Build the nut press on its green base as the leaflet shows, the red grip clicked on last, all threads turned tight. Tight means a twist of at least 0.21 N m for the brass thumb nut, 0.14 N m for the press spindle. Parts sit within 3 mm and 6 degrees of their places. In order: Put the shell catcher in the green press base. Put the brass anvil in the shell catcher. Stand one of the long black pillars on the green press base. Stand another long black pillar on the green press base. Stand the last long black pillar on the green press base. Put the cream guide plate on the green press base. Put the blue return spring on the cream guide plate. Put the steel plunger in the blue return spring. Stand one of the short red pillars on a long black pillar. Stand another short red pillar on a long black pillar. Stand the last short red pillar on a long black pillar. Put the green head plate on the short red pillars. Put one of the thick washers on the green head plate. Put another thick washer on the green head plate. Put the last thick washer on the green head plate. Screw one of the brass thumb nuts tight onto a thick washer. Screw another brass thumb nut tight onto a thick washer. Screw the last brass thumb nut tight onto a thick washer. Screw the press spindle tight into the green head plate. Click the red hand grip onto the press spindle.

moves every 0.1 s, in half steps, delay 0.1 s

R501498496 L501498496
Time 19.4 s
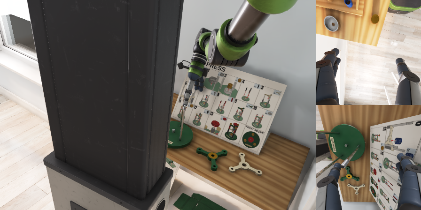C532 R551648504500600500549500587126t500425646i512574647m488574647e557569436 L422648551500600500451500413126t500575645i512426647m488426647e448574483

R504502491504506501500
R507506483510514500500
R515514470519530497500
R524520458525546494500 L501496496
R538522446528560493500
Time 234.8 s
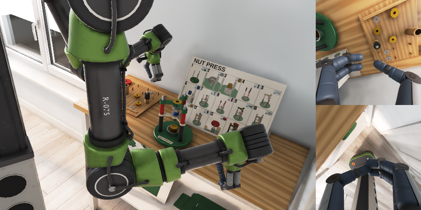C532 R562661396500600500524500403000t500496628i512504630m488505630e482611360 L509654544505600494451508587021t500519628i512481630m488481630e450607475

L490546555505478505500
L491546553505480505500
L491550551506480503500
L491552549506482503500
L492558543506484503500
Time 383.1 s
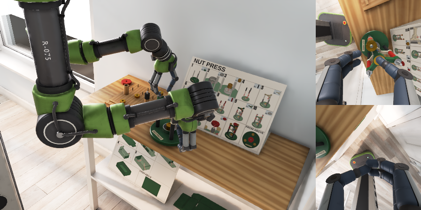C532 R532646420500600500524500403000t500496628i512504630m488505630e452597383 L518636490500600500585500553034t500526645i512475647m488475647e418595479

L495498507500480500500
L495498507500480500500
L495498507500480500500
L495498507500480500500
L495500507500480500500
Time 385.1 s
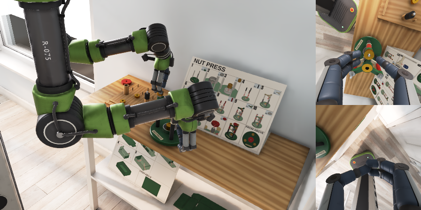C532 R532646420500600500524500403000t500496628i512504630m488505630e452597383 L516636496500600499542501591034t500526645i512475647m488475647e423594479

L497510504500488500500
L498520502
L496528501
L496528501
L496520499
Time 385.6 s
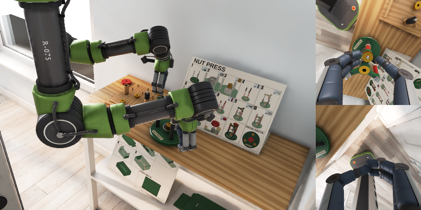C532 R532646420500600500524500403000t500496628i512504630m488505630e452597383 L516639497500600500534500594034t500526645i512475647m488475647e424593479

L498510500
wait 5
L498498500
hold
hold
L498498500
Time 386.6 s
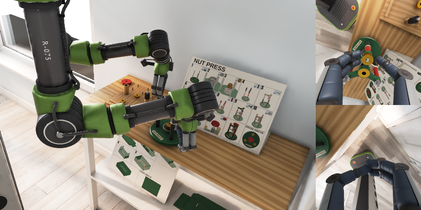C532 R532646420500600500524500403000t500496628i512504630m488505630e452597383 L516641497500600500534500594034t500526645i512475647m488475647e424593479

hold
hold
L498498500
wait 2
Li500501500m500502499
Lt500496500i500505500m500506499
hold
Lt500496500i500505500
Lt500496500i500505500m500504500
Lt500496500i500505500m500504500
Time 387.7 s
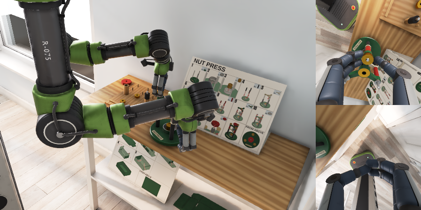C532 R532646420500600500524500403000t500496628i512504630m488505630e452597383 L516641496500600500534500594025t500522645i512480647m488480646e424593479

Lt500496500i500505500
Lt500496500i500500499m500499500
Lt500495498i500505498m500504499
Lt500483492i500514494m500513495
Lt500474486i500523490m500523490
L498498500500502500500t500473485i500524489m500524489
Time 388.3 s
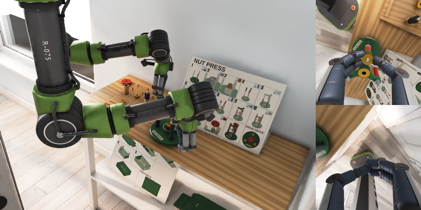C532 R532646420500600500524500403000t500496628i512504630m488505630e452597383 L516641497500600500534501594017t500517644i512484646m488483646e424593479

L498496500502508498500t500474486m500523490
L498496500502510498500i500523490
hold
hold
hold
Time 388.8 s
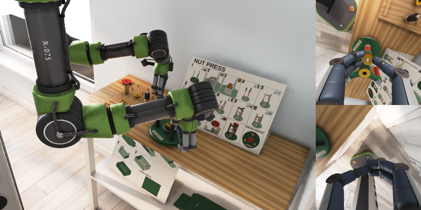C532 R532646420500600500524500403000t500496628i512504630m488505630e452597383 L516641497500600500538500592015t500516644i512484646m488484646e423594479

hold
hold
hold
hold
L498494500
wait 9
L498496500500510500500
L498496500500518500500
L498496500500518500500
hold
hold
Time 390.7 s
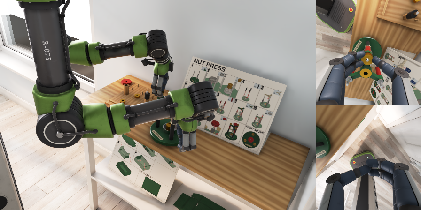C532 R532646420500600500524500403000t500496628i512504630m488505630e452597383 L516641497500600500545500590015t500516644i512484646m488484646e422594479

hold
hold
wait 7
L498494500500512498500
L498494500500520498500
hold
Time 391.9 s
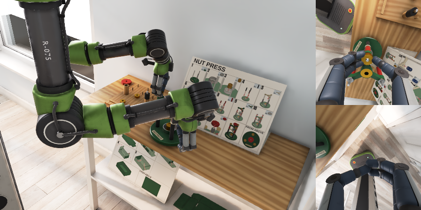C532 R532646420500600500524500403000t500496628i512504630m488505630e452597383 L516641497500600500548500587015t500516644i512484646m488484646e422594479

hold
L498496500500504500500
hold
hold
hold
Lt500475487
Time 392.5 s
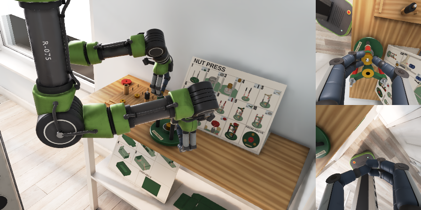C532 R532646420500600500524500403000t500496628i512504630m488505630e452597383 L516641497500600499554500584015t500516644i512484646m488484646e421594479

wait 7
L498494500502512500500
L498494500502520498500
hold
L498496500500512498500
hold
L498496500500502500500
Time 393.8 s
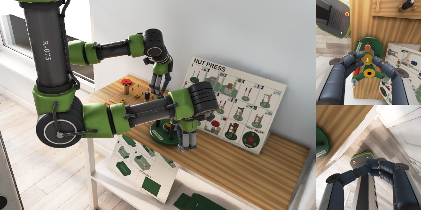C532 R532646420500600500524500403000t500496628i512504630m488505630e452597383 L516641497500600500560500580015t500516644i512484646m488484646e419595479

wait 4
Lt500475488i500524489m500523489
hold
hold
hold
L498494500500514500500
L498494500500526500500
L498494500500526498500
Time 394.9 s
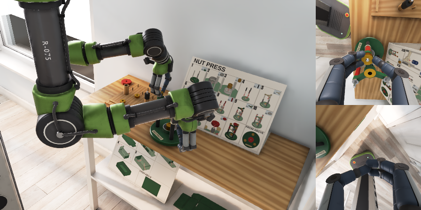C532 R532646420500600500524500403000t500496628i512504630m488505630e452597383 L516641496500600500563500577015t500517644i512484646m488484645e419595479

hold
hold
hold
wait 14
L498494500500504500500
L498494500500514500500
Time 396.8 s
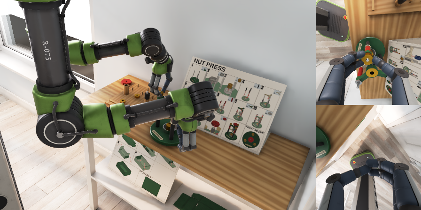C532 R532646420500600500524500403000t500496628i512504630m488505630e452597383 L516641496500600500570500571015t500517644i512485646m488484645e418595480

L498494500500526500500
L498494500500524500500
hold
hold
hold
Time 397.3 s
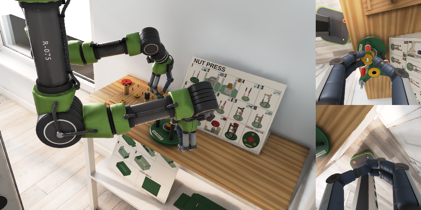C532 R532646420500600500524500403000t500496628i512504630m488505630e452597383 L516641496500600500578500563015t500517644i512485646m488484645e417595480

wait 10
L498494500500516498500
L498494500500528498500
L498494500500526498500
L498494500500516500500
hold
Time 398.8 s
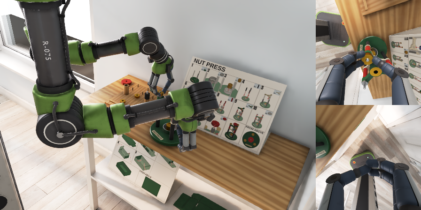C532 R532646420500600500524500403000t500496628i512504630m488505630e452597383 L516641496500600500584500554015t500517644i512485646m488484645e416595480

hold
hold
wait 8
L498494500500516500500
L498494500500526500500
L498494500500526498500
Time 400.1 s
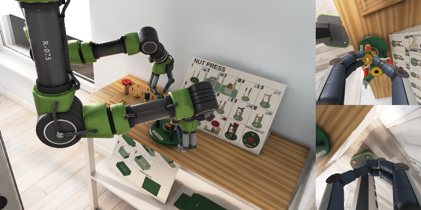C532 R532646420500600500524500403000t500496628i512504630m488505630e452597383 L516641496500600500586500551015t500517644i512485646m488484645e416595480

hold
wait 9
Lt500476489i500522490m500522490
Lt500488495i500511496m500511496
Lt500501500i500500501m500500501
Lt500502500i500499500m500498500
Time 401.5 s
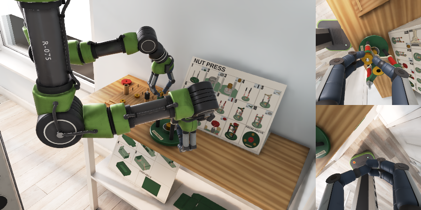C532 R532646420500600500524500403000t500496628i512504630m488505630e452597383 L516641496500600500591500542016t500517644i512484646m488484646e414596480

Lt500503500i500498500m500497500
Lt500503500i500498499m500497499
L498498502t500505500i500495499m500496499
Lt500504501i500494500m500495500
Lt500503501m500495500
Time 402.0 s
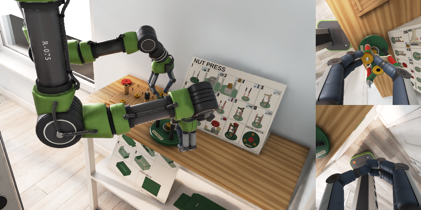C532 R532646420500600500524500403000t500496628i512504630m488505630e452597383 L517640496501600500591499541025t500522644i512480646m488479646e415596480

Lt500502501i500498500m500497501
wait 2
Lm500501500
hold
L496502499
L496504499
hold
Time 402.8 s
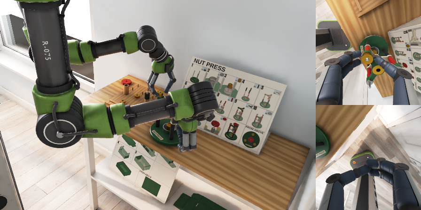C532 R532646420500600500524500403000t500496628i512504630m488505630e452597383 L516641496501600500591499541032t500525645i512476646m488475647e415596480

hold
hold
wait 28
L498498500500494500500
L496500499500484500500
L496500499500456502500
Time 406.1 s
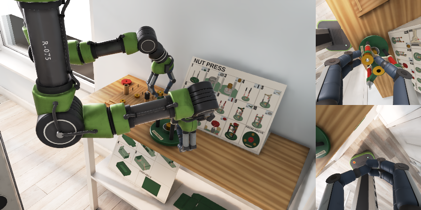C532 R532646420500600500524500403000t500496628i512504630m488505630e452597383 L516641496501600500591500542032t500525645i512476646m488475647e414596480

L496500499500426502500
L498498500500402500500
L498498500502398498500
L498498500502424498500
hold
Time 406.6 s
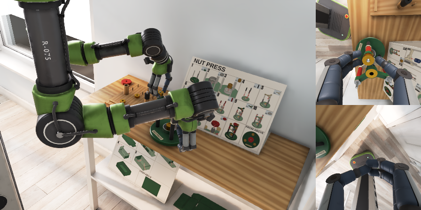C532 R532646420500600500524500403000t500496628i512504630m488505630e452597383 L516641496500600500560500580032t500525645i512476646m488475647e419595479

hold
hold
hold
hold
hold
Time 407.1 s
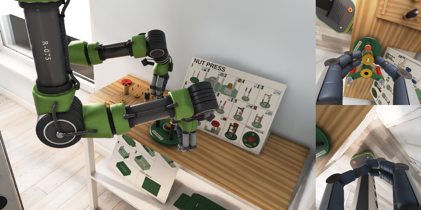C532 R532646420500600500524500403000t500496628i512504630m488505630e452597383 L516641496500600500545500589032t500525645i512476646m488475647e422594479

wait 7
L498498502
hold
hold
hold
Lt500497500i500503500m500503500
Lt500495500i500504500m500505500
Li500504500
Lt500495500i500504500m500505500
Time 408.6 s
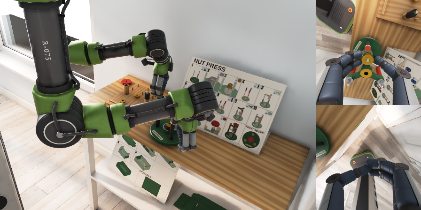C532 R532646420500600500524500403000t500496628i512504630m488505630e452597383 L516641497500600500545500589026t500522645i512478646m488478647e422594479

Lt500495500i500504500m500505500
Lt500498500i500504500m500505500
Lt500501500i500504501m500499500
Li500504500m500499499
Lt500494498i500503499m500505498
L498500502t500481492i500510495m500515495
Lt500478490i500513494m500517494
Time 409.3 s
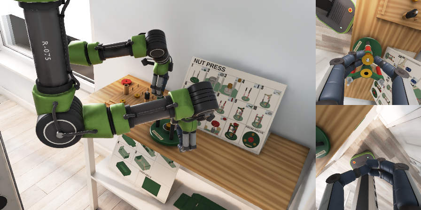C532 R532646420500600501524500403000t500496628i512504630m488505630e452597383 L516641496500600500545500589021t500520646i512483647m488481646e422594479

L498500502500512500500t500479491i500514494m500517494
L498498500500524500500t500479491i500515494m500519494
L498498500500534500500t500478490i500516493m500520493
L498498500500536500500t500475488i500519492m500522491
L498498500500528500500t500472486i500521491m500524490
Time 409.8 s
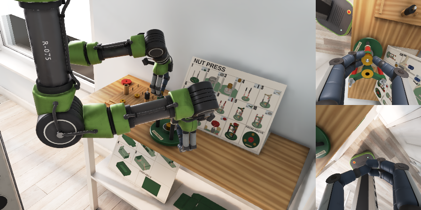C532 R532646420500600500524500403000t500496628i512504630m488505630e452597383 L516641497500600500554500584017t500517644i512484646m488482646e420594479

Lt500471485i500522490m500525489
hold
L498498498500504498500
hold
hold
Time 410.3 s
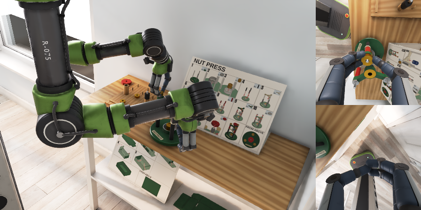C532 R532646420500600500524500403000t500496628i512504630m488505630e452597383 L516641497500600500563500578016t500517644i512485646m488482646e419595480

hold
hold
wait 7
L500498498500516500500
L500498498500530500500
L500498498500530500500
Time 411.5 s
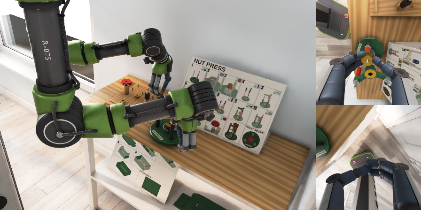C532 R532646420500600500524500403000t500496628i512504630m488505630e452597383 L516641497500600500566500575015t500516644i512486645m488482646e418595480

Lt500472485i500517492m500526488
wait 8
Lt500473486i500516493m500527487
hold
Lt500476489i500514494m500524490
Lt500490496i500506498m500510497
Lt500501500i500499500m500499500
Lt500502500i500498500m500498500
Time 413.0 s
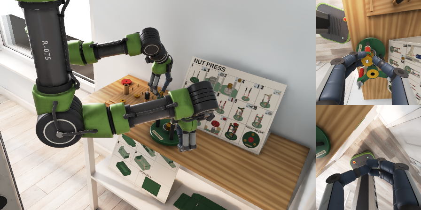C532 R532646420500600500524500403000t500496628i512504630m488505630e452597383 L516641497500600500573500568015t500517644i512487645m488482647e417595480

L501498496t500503500i500498500m500497500
Lt500503500i500497500m500497500
Lt500506500i500491500m500494499
Lt500506501i500488501m500496500
L498498498i500488501
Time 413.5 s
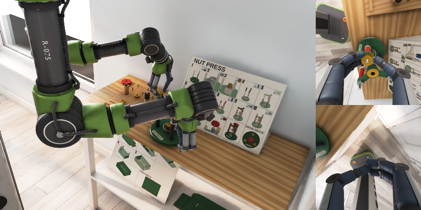C532 R532646420500600500524500403000t500496628i512504630m488505630e452597383 L516641497500600500574500567025t500522645i512482645m488477647e417595480

Li500495501
Li500500501
hold
hold
L498484502
L495466503
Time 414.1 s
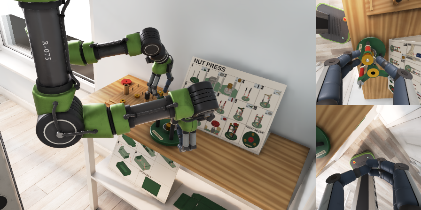C532 R532646420500600500524500403000t500496628i512504630m488505630e452597383 L516641497500600500574500567035t500526646i512474647m488474647e417595480

L489454518500494500500
L479456539498488500500
L465476569498478500500
L455498594498472502500
L448522609498466502500
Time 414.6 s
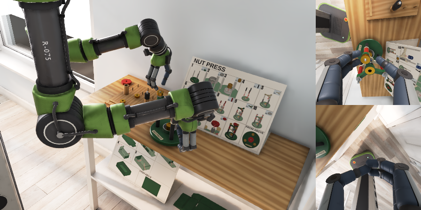C532 R532646420500600501524500403000t500496628i512504630m488505630e452597383 L514634502500600499570500571035t500526646i512475647m488474647e417595481

L447538613498464502500
L450550611500464500500
L452556609502466500500
L455562606502466500500
L455566604502466500500
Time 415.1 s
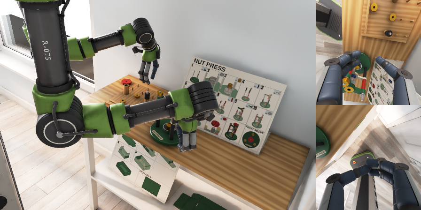C532 R532646420500600500524500403000t500496628i512504630m488505630e452597383 L504642525500600498550502586035t500526646i512475647m488474647e413596484

L457570602502468500500
L458574600504468499500
L460578597504470499500
L463582593504470501500
L468584578502474500500
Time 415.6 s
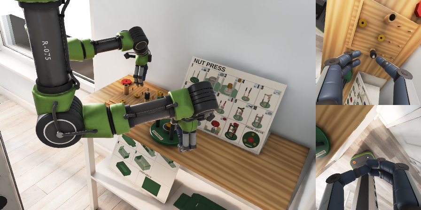C532 R532646420500600500524500403000t500496628i512504630m488505630e452597383 L495658548500600499527501596035t500526646i512475647m488474647e415595489

L475582559502480500500
L483570536
L491552517
L495532505502498498500
hold
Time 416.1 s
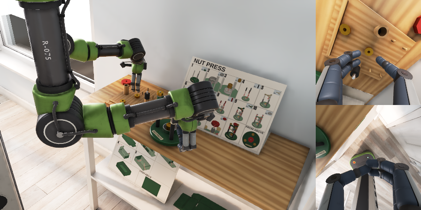C532 R532646420500600500524500403000t500496628i512504630m488505630e452597383 L491673558500600499517501599035t500526646i512475647m488474647e419593493

hold
hold
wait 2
L500498498
hold
hold
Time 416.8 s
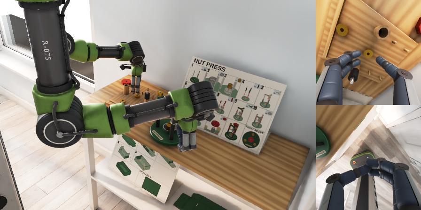C532 R532646420500600500524500403000t500496628i512504630m488505630e452597383 L491675558501600500516500599035t500526646i512475647m488474647e419593493

L500498500
hold
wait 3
L498510500
L498522500
L498536500
